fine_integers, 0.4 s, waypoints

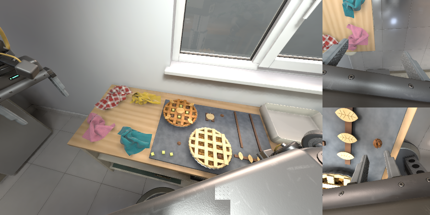R 135 -522 84, 0 0 -100, -100 5 0, 32. L 437 239 469, 1 0 -100, -70 71 0, 110. Base. Head -16 50. Camera 123 -21 733, 62 -18 -77, -28 -96 0
13470,-52225,8427,-21590,22770,-43,3233,43692,23943,46936,-11946,28981,-18,11000,0,0,0,-2794,8726

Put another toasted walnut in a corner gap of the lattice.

12882,-52886,7634,-21731,22675,-4,3233,43761,23899,46896,-11946,28981,-2,11000,9,-1,-1,-2808,8708
